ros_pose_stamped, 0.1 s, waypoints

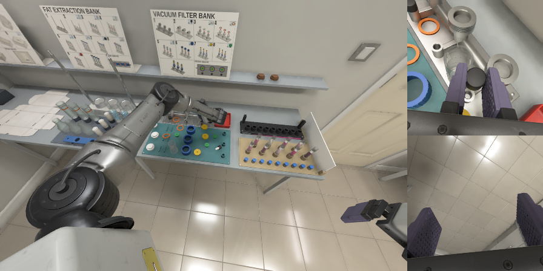R 464 -137 1199, 0 0 -100, 0 -100 0, 94. L 541 579 888, -11 86 -50, 99 13 0, 22. Head 55 54. Camera 201 60 1515, 33 48 -81, 82 -57 0
right_pose: {position: {x: 0.4644, y: -0.1374, z: 1.1993}, orientation: {x: -1.000, y: 0.000, z: 0.000, w: 0.000}}
right_gripper: {position: 0.0940}
left_pose: {position: {x: 0.5413, y: 0.5786, z: 0.8882}, orientation: {x: -0.572, y: -0.651, z: -0.328, w: 0.376}}
left_gripper: {position: 0.0219}
head: {pan: 0.966, tilt: 0.949}

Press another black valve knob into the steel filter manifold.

right_pose: {position: {x: 0.4643, y: -0.1379, z: 1.1994}, orientation: {x: -1.000, y: 0.004, z: 0.000, w: 0.000}}
left_pose: {position: {x: 0.5427, y: 0.5708, z: 0.8572}, orientation: {x: -0.573, y: -0.651, z: -0.328, w: 0.375}}
left_gripper: {position: 0.0122}
head: {pan: 0.962, tilt: 0.949}
